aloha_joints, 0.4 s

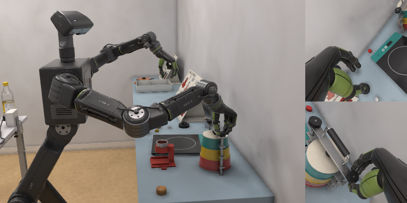R joints 70 31 -52 68 65 -70 -3, 654 -192 193, 0 0 -100, 87 50 0, 23, tips 14 29 124, 24 67 125, 6 66 125, -9 40 65, -22 39 58. L joints 110 70 -88 106 -89 73 -162, 486 307 341, 0 1 -100, -94 34 0, 35, tips 15 -22 125, 24 -71 125, 6 -71 125, -10 -41 66, -21 -39 59. Torso joints 458. Base. Camera 310 -1429 664, 5 96 -26, 100 -6 -3
[1.923, 1.221, -1.529, 1.852, -1.555, 1.281, -2.824, 0.36, 0.015, -0.022, 0.125, 0.024, -0.071, 0.125, 0.006, -0.071, 0.125, -0.010, -0.041, 0.066, -0.021, -0.039, 0.059, 1.226, 0.541, -0.915, 1.180, 1.134, -1.221, -0.058, 0.24, 0.014, 0.029, 0.124, 0.024, 0.067, 0.125, 0.006, 0.066, 0.125, -0.009, 0.040, 0.065, -0.022, 0.039, 0.058, 0.458, 0.000, 0.000, 0.000]

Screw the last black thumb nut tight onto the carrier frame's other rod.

[1.922, 1.218, -1.529, 1.848, -1.555, 1.280, -2.826, 0.36, 0.015, -0.021, 0.125, 0.024, -0.070, 0.125, 0.006, -0.071, 0.125, -0.010, -0.040, 0.066, -0.021, -0.039, 0.060, 1.221, 0.434, -0.968, 1.295, 0.584, -1.524, 0.945, 0.06, 0.018, 0.053, 0.115, 0.022, 0.053, 0.121, 0.005, 0.053, 0.120, -0.009, 0.040, 0.061, -0.021, 0.040, 0.054, 0.458, 0.000, 0.000, 0.000]
